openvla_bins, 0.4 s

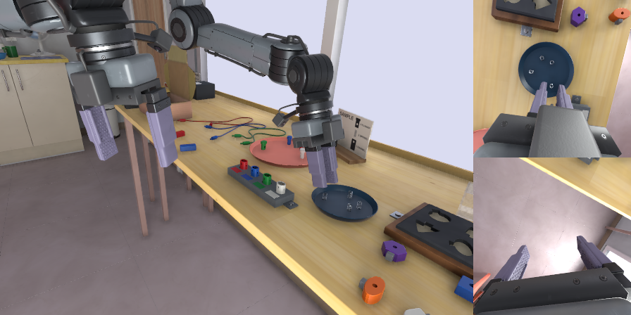R -138 -8 379, 10 89 45, 93 8 -36, 94. L 177 43 555, 18 98 12, -83 22 -51, 22. Base. Camera 312, 1 -91 -41

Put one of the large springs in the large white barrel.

128 128 128 128 128 128 255 132 144 130 128 128 128 18 128 128 128
